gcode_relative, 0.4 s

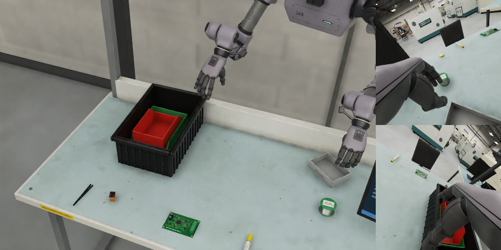R 478 -203 283, 0 0 -100, 100 0 0, 96, tips 15 -12 123, 26 105 124, 5 106 125, -16 106 122, -40 102 103. L 404 328 152, 16 -17 -97, -94 -33 -9, 33, tips 15 -23 124, 23 -71 126, 5 -71 125, -13 -72 122, -33 -71 110. Base. Camera 1756 657 1370, -61 -47 -64, -61 79 0

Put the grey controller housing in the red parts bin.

T2 G91 G1 X-5.5 Y6.2 Z-14.2 A-3.1 B5.3 C13.9 S33.2
